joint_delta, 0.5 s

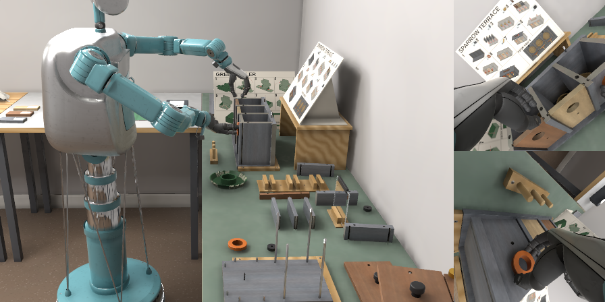R joints 62 11 -96 89 -14 -48 -26, 549 76 149, 100 -1 -7, -3 87 -50, 48, tips 16 15 124, 24 78 125, 7 77 125. L joints 82 52 -77 99 56 -69 50, 569 266 244, 0 0 -100, -100 0 0, 19, tips 15 -30 125, 24 -63 126, 7 -64 125. Torso joints 381. Base. Camera 420 -1833 788, 4 93 -36, 100 -4 2

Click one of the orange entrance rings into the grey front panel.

R507501501488510517498485t501528493i498485497m500485496 L467477491464466538505495t500497500i500502500m500503500
